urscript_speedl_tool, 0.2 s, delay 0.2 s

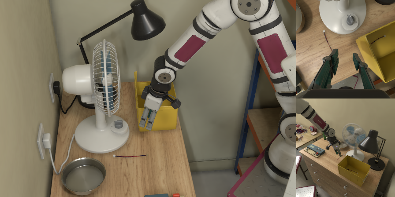R -8 974 1070, -22 97 13, 35 -5 94, 40. Camera 1105, -1 63 77, 100 1 0

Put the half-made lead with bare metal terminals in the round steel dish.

speedl(in_tool([-0.001, -0.086, 0.116, 0.15, -0.36, -0.71]), a=5)
rq_move(170)
